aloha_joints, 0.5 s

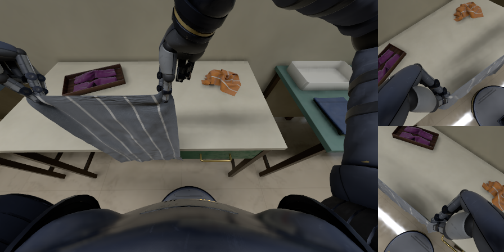R joints 111 22 -70 118 101 -87 96, 329 52 1207, -35 24 -91, 92 25 -29, 0, tips 15 40 125, 25 46 124, 6 51 127, -10 43 56, -22 42 51. L joints 145 89 -103 119 119 -100 37, 324 330 1208, -34 -26 -91, -94 20 29, 0, tips 14 -42 125, 24 -47 125, 7 -50 127, -10 -43 56, -22 -42 51. Torso joints 706. Base. Head 0 57. Camera 120 0 1404, 54 0 -84, 0 -100 0
[2.534, 1.554, -1.795, 2.084, 2.080, -1.739, 0.638, 0.00, 0.014, -0.042, 0.125, 0.024, -0.047, 0.125, 0.007, -0.050, 0.127, -0.010, -0.043, 0.056, -0.022, -0.042, 0.051, 1.943, 0.376, -1.218, 2.063, 1.766, -1.525, 1.668, 0.00, 0.015, 0.040, 0.125, 0.025, 0.046, 0.124, 0.006, 0.051, 0.127, -0.010, 0.043, 0.056, -0.022, 0.042, 0.051, 0.706, 0.000, 0.000, 0.000, 0.000, 1.001]

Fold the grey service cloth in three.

[2.483, 1.512, -1.820, 2.045, 2.042, -1.684, 0.604, 0.00, 0.018, -0.073, 0.110, 0.019, -0.034, 0.119, 0.004, -0.034, 0.117, -0.010, -0.043, 0.056, -0.021, -0.042, 0.051, 1.912, 0.380, -1.243, 2.019, 1.728, -1.519, 1.605, 0.00, 0.019, 0.072, 0.110, 0.018, 0.033, 0.118, 0.004, 0.034, 0.117, -0.011, 0.044, 0.055, -0.021, 0.041, 0.052, 0.706, 0.000, 0.000, 0.000, 0.000, 1.000]
